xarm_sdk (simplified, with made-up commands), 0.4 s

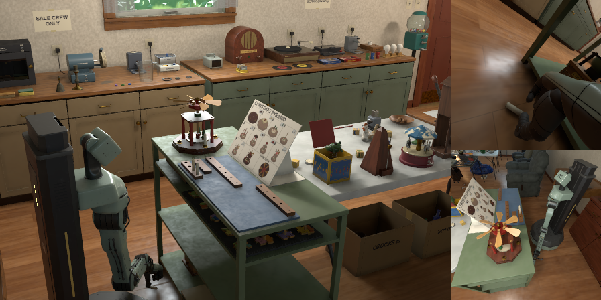R 411 448 36, 0 0 -100, 78 62 0, 16, tips 22 31 129, 23 80 131, 8 53 89, -13 48 79. Base. Camera -416 -1707 1772, 47 79 -38, 86 -51 1
arm.set_servo_cartesian([410.6, 448.0, 36.1, -179.9, -0.1, 128.5])
arm.set_gripper_position(117)
arm.move_thumb(22.4, 31.4, 128.8)
arm.move_index(23.1, 80.1, 130.6)
arm.move_middle(7.7, 52.6, 89.3)
arm.move_ring(-13.5, 48.1, 79.2)
base.move(0.0, 0.0, 0.0)

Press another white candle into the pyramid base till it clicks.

arm.set_servo_cartesian([410.6, 448.0, 35.1, -179.9, -0.1, 128.5])
arm.set_gripper_position(84)
arm.move_thumb(22.3, 33.4, 127.8)
arm.move_index(23.1, 75.9, 130.0)
arm.move_middle(7.7, 52.6, 88.3)
arm.move_ring(-13.5, 48.6, 78.3)
